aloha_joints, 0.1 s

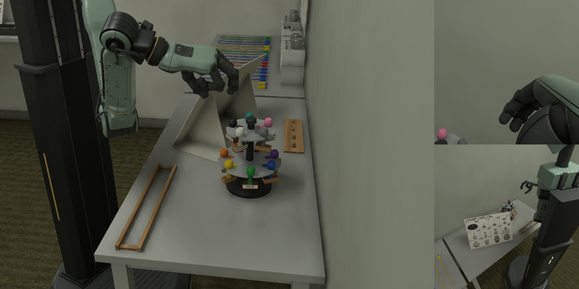R joints 37 17 135 64 -109 -3, 504 -53 360, 18 48 -86, 90 28 34, 50, tips 20 22 149, 31 90 150, 8 91 149, -13 49 80. Torso joints 688. Base. Camera 1007 -879 728, -46 75 -47, 86 52 0
[0.648, 0.304, 2.352, 1.113, -1.906, -0.050, 0.43, 0.020, 0.022, 0.149, 0.031, 0.090, 0.150, 0.008, 0.091, 0.149, -0.013, 0.049, 0.080, 0.688, 0.000, 0.000, 0.000]

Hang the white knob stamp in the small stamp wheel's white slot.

done
